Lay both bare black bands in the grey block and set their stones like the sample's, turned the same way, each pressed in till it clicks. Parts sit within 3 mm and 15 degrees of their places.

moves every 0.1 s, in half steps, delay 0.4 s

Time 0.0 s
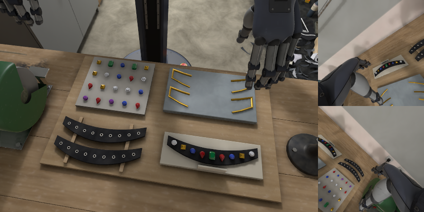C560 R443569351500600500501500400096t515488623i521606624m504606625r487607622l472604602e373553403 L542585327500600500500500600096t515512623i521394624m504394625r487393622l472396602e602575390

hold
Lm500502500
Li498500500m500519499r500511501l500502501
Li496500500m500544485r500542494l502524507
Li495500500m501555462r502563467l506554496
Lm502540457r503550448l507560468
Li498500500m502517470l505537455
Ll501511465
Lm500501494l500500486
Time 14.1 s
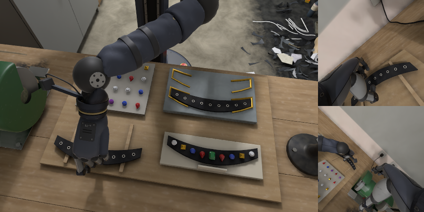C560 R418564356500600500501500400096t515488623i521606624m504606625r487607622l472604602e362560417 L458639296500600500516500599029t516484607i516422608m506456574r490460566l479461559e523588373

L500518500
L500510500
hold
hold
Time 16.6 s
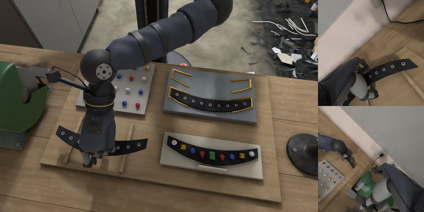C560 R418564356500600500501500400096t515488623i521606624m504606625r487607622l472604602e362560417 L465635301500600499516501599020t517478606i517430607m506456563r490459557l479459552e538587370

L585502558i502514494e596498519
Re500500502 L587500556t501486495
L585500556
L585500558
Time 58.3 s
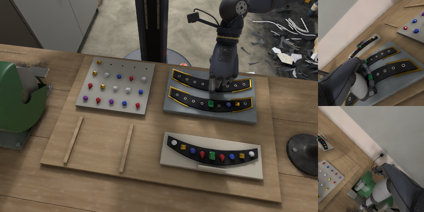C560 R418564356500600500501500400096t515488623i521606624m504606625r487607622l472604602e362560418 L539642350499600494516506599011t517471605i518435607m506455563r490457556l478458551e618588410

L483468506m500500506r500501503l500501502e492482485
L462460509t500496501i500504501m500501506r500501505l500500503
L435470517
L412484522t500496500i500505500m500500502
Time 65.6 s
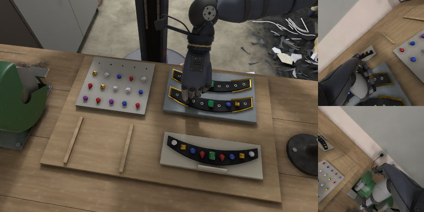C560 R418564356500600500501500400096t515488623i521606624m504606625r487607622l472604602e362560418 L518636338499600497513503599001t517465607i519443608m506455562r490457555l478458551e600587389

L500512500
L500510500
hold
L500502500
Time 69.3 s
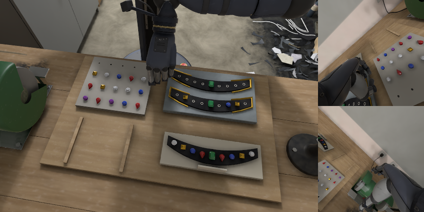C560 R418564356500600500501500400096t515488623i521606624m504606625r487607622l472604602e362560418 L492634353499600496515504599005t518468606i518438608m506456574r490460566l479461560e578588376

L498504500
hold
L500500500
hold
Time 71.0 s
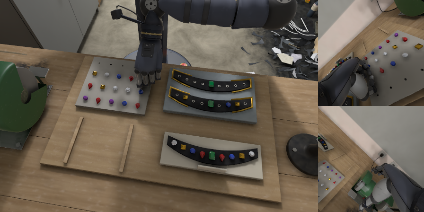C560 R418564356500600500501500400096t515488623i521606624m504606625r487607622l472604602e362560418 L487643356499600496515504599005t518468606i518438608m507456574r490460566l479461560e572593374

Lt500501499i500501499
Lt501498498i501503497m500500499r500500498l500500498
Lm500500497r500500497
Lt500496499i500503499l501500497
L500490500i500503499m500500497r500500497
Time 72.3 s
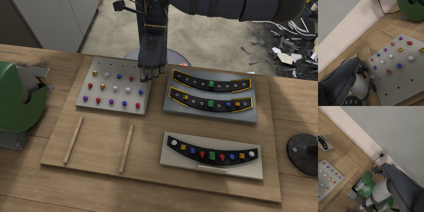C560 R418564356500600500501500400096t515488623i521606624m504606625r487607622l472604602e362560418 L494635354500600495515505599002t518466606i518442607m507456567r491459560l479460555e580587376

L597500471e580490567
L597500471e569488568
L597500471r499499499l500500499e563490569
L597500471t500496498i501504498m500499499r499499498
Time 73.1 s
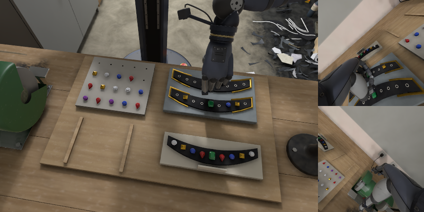C560 R418564356500600500501500400096t515488623i521606624m504606625r487607622l472604602e362560418 L534633342499600496516504599002t518466606i518442608m507456567r490459560l479460554e611584400

L563510482t501493497
L538512487l500500499
L517512492t500494497
L506508499t500495498i501505498
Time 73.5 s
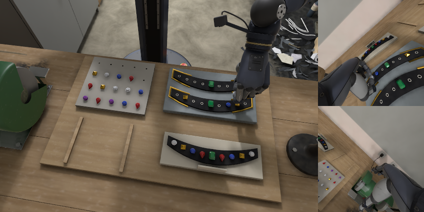C560 R418564356500600500501500400096t515488623i521606624m504606625r487607622l472604602e362560418 L557634335499600496517504598002t518466606i518442608m507455564r490457557l478458552e621584416

Lt500497499i501503499m500500501l501500501
Lm500500502r500501502l501501502
L500500500m500501503
Li500503498r500501502l501501502
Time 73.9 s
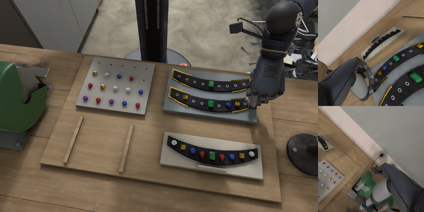C560 R418564356500600500501500400096t515488623i521606624m504606625r487607622l472604602e362560418 L563636333499600496517504598002t518466606i518442608m507455563r490457556l478458551e622585419

hold
hold
L500510500502500498500
L500518502
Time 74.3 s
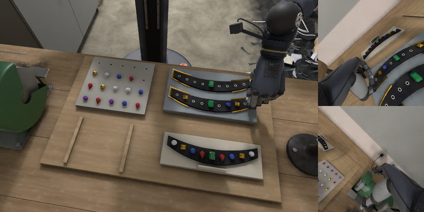C560 R418564356500600500501500400096t515488623i521606624m504606625r487607622l472604602e362560418 L563636333499600496517504598001t518466607i519442608m507456566r490458558l479459553e622585419

L498518502
L498514500
L500510500
L500510502
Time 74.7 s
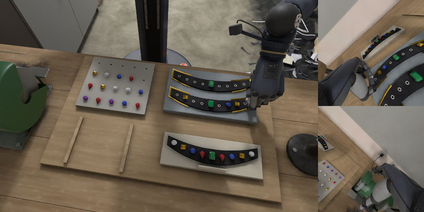C560 R418564356500600500501500400096t515488623i521606624m504606625r487607622l472604602e362560418 L563638333500600497517503598001t517466607i518442608m507456566r490458559l479460554e622585418

hold
L500502500
Lm500500501r500500501
hold
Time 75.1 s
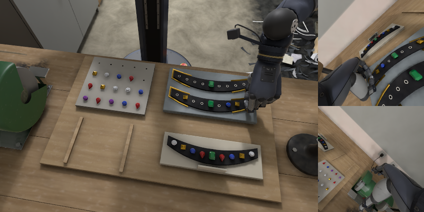C560 R418564356500600500501500400096t515488623i521606624m504606625r487607622l472604602e362560418 L562641334500600497517503598001t517466607i518442608m507456566r490458559l479460554e622586418

Lt501495498i501505498
L500510500t501492496i502508496m500499499r500500499
L500516500t501488494i502511494m500499498r500499498l500499499
L500522500t501487494i502512494m500499497r500499497l500499498e500496498
L502526500e498502498
L502526500t502487494i503512494m500500498l500499498e498504498
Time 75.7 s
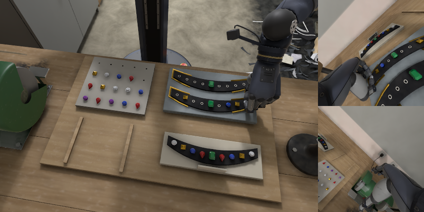C560 R418564356500600500501500400096t515488623i521606624m504606625r487607622l472604602e362560418 L562641333500600497517503598002t518466606i519442608m507456567r490458560l479460554e622586418

Lr500499499e498506498
hold
hold
L500508498
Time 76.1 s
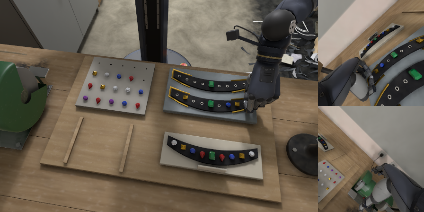C560 R418563356500600500501500400096t515488623i521606624m504606625r487607622l472604602e362560418 L563641334500600496517504598002t518466606i521442608m507455564r490458557l478458552e622585418

L500498498t502491498i494507496
L499496496t501498499i496503498
L501498496t501501499i501500499
Lt502503500i504499499
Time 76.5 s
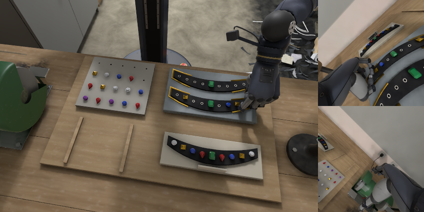C560 R418564356500600500501500400096t515488623i521606624m504606625r487607622l472604602e362560418 L563642334500600497517503598000t516464604i527444608m507455563r490457556l478458551e622586418

Lt500504500i503498499
Lt500503501i502498500
Lt500501500i498496500m500501504r500501502l500501501
Lt501500501i495496501m500500506r500502506l501502505
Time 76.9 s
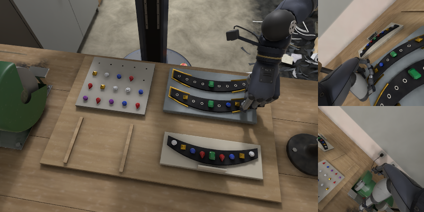C560 R418564356500600500501500400096t515488623i521606624m504606625r487607622l472604602e362560418 L562642334500600497517503598001t517466604i527443608m507455563r490457556l478458551e622586418

L500498500t501500501i493496500m500500506r500501503l500502504
L500488500t501501501i494498500m499500506r500503504l501502504
L496478501i495499500m499501505r500502504l501502503
L477468507
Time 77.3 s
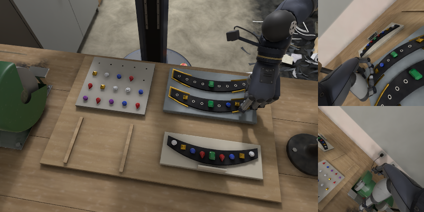C560 R418564356500600500501500400096t515488623i521606624m504606625r487607622l472604602e362560418 L562642334500600497517503598006t517468605i526438608m507456567r490458559l478459553e622586418

L454462512t500501500i498499500m500500502l500500502
L427472520r500500502
L405486528498498500500e471498448
L395496528r500499501l500499501e462498436
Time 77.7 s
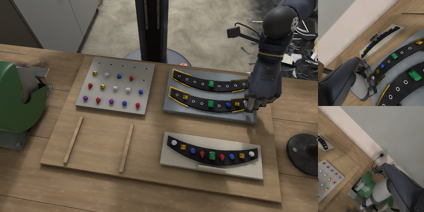C560 R418564356500600500501500400096t515488623i521606624m504606625r487607622l472604602e362560418 L560637334500600497517503598007t518469606i519436608m506457573r490461564l479462557e622585417

L395500528e455502431
L395500530l500500501e445506428
L395498530498500502500e439506429
L395500530e425504427
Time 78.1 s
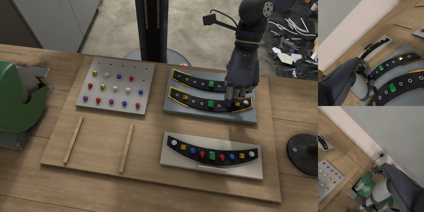C560 R418564356500600500501500400096t515488623i521606624m504606625r487607622l472604602e362560418 L544633339500600496517504599009t518470606i518435608m506456574r490461566l479461559e618584410

L395502530
L393500530
L395500530
L397500530498500500500
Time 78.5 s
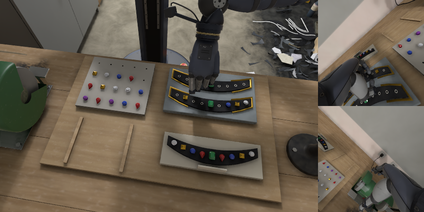C560 R418564356500600500501500400096t515488623i521606624m504606625r487607622l472604602e362560418 L520633345499600495516505599009t518470606i518435608m506456574r490460566l479461560e606585394

L399502529e393502455
L412508526e406502467
L429512521e422508479
L456516512
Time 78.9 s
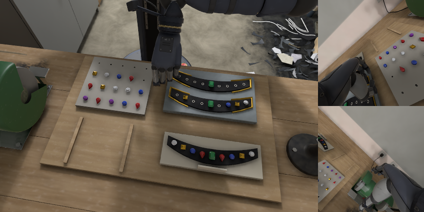C560 R418564356500600500501500400096t515488623i521606624m504606625r487607622l472604602e362560418 L494633353499600495516506599009t518470606i518435608m506456574r490460566l479461560e580588376

L481514506
L494510503
hold
hold
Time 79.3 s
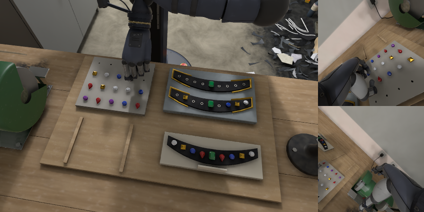C560 R418564356500600500501500400096t515488623i521606624m504606625r487607622l472604602e362560418 L478636357500600494516506599009t518470606i518435608m506456574r490460566l479461560e563589371

hold
hold
L502512498498496502500
L500526498498494502500
L500528498
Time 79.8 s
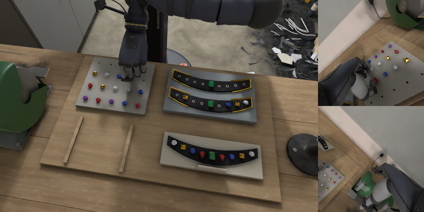C560 R418564356500600500501500400096t515488623i521606624m504606625r487607622l472604602e362560418 L477637357499600494516506598009t518470606i518435608m506456574r490460566l479461560e562590371

L500522500
L500516500
L500510500
hold
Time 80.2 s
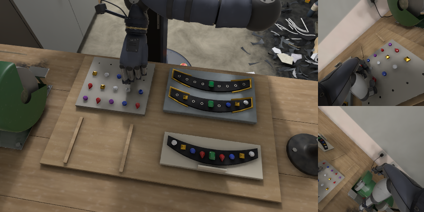C560 R418564356500600500501500400096t515488623i521606624m504606625r487607622l472604602e362560418 L477641357499600493514507599009t518470606i518435608m506456574r490460566l479461560e561593371

hold
Lt500496501i500505500
Lt500495500
Lt500498500i501505500
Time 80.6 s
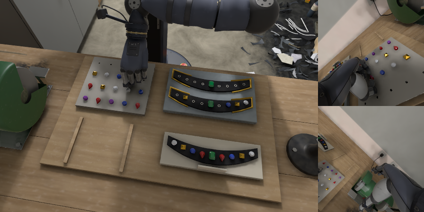C560 R418564356500600500501500400096t515488623i521606624m504606625r487607622l472604602e362560418 L477644357499600493514507599009t518470606i518435608m506456574r490460566l479461560e561594372

Lt500500499i500502499
Lt500498498i501504498m500500499r500500499l500500499
Lt501496498i501504497m500500497r500500497l501500497
Li501504498
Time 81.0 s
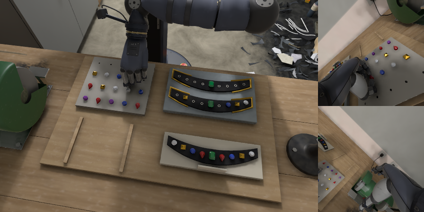C560 R418564356500600500501500400096t515488623i521606624m504606625r487607622l472604602e362560418 L477643357499600493514507599006t518469607i518438609m506456574r490460566l479461560e561594372

L502492500t500495498i500505498m500500497r500500497l501499497
L504480501t500494498i501506498m500500497r500500497l500500497
L513462496t500493497i501506497m500500497l500500498e510472499
L530454488i501507497m500500497r499500497l500500498
L558462478
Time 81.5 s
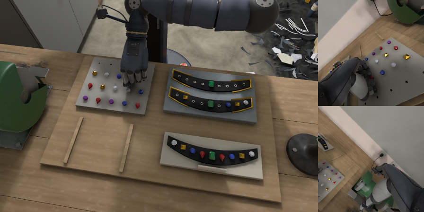C560 R418564356500600500501500400096t515488623i521606624m504606625r487607622l472604602e362560418 L477643357499600493514507599006t518469607i518439608m506456571r491460563l479461557e562594372

L583478469m500500497r500499497l500499498
L596488463
L598496461m500500497r500499498l500499498e597486543
L598500463500502500500
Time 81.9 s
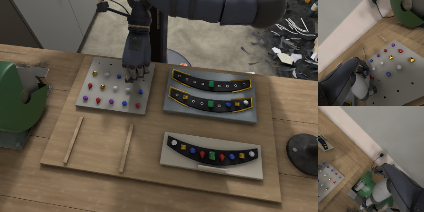C560 R418564356500600500501500400096t515488623i521606624m504606625r487607622l472604602e361559418 L482635355499600493514507599006t518469607i518439608m506456567r490460560l479461554e569588373

L598500463
L598500461m500499499r500499499l500499499
L598500461502500500500
L596502463e561490559
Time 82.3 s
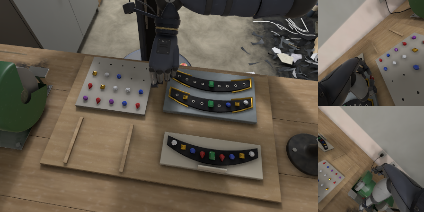C560 R418564356500600500501500400096t515488623i521606624m504606625r487607622l472604602e362560418 L503633347499600493514507599006t518469607i518439608m506456564r490459557l478459552e591586382

L592502464
L581504469
L566508475
L541512483500502498500
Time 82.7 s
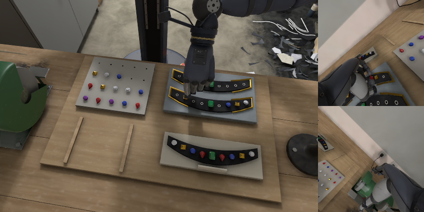C560 R418564356500600500501500400096t515488623i521606624m504606625r487607622l472604602e362560418 L525633338498600494515506599006t518469607i518439608m506455563r490458556l478458551e607585396

L519512493
L506508497
hold
hold
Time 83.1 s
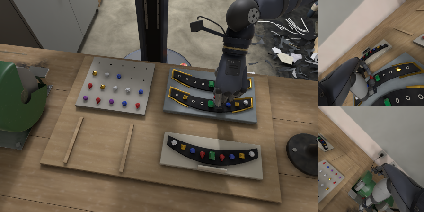C560 R418564356500600500501500400096t515488623i521606624m504606625r487607622l472604602e362560418 L542635332499600494515506599006t518469607i518439608m506455563r490458556l478458551e614585404

hold
L500500500
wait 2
L498510502500502502500
L498520502500506502500
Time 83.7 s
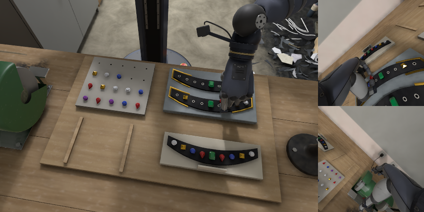C560 R418564356500600500501500400096t515488623i521606624m504606625r487607622l472604602e362560418 L543636331499600494516506599006t518469607i518439608m506455563r490458556l478458551e614586404

L500520500
L500516498
L500512500
L500510500
hold
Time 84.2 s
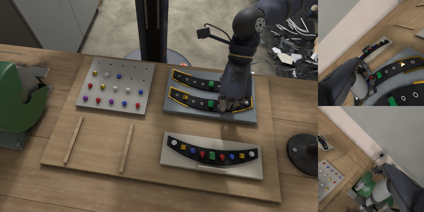C560 R418564356500600500501500400096t515488623i521606624m504606625r487607622l472604602e362560418 L543639331498600494518506598006t518469607i518439608m506455563r490458556l478458551e614587405

hold
hold
L500512502t501490495i502509495r499499500
L500518502i502510495
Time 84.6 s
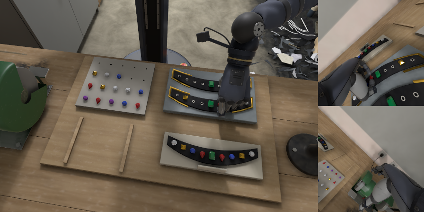C560 R418564356500600500501500400096t515488623i521606624m504606625r487607622l472604602e362560418 L543641331498600494518506598006t518469607i518439608m506455563r490458556l478458551e614588405

L500524500
L500528500
hold
hold
L500514500
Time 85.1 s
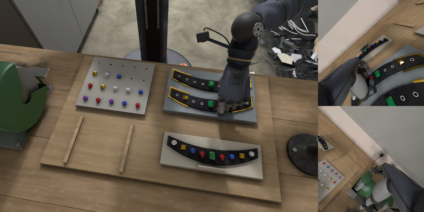C560 R418563356500600500501500400096t515488623i521606624m504606625r487607622l472604602e362560418 L543642331498600493518507598006t517468606i518438608m506455563r490457556l478458551e614588405

L500504500t501493498i502509497e497494495
L500502500502500498500t500498499i500503499e500490498
Lt500501499i500499500
Lt499502499i499497500
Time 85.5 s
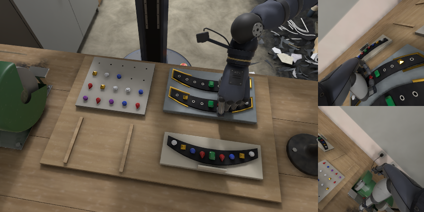C560 R418564356500600500501500400096t515488623i521606624m504606625r487607622l472604602e362560418 L543642331498600493518507598006t517468606i518438608m506455563r490457556l478458551e614588405

Lt500503501i500497500
Lt500502500
L500498498i500498500m500501502r500501502l500501501
L500488500t500501500m500501506l500501504
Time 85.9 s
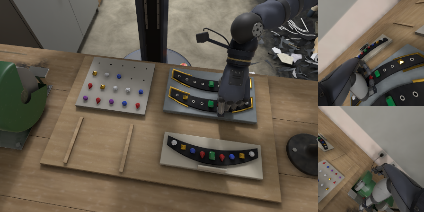C560 R418564356500600500501500400096t515488623i521606624m504606625r487607622l472604602e362560418 L543642331499600494518506598008t517469605i518437608m506455563r490457556l478458551e614587405

L496478501m500502507r500502506l501502506
L483468506m500501507r500501504l501500504
L466462514t500496500i500504500m500500506r500501507l501501505
L440470522t500498500i500502499
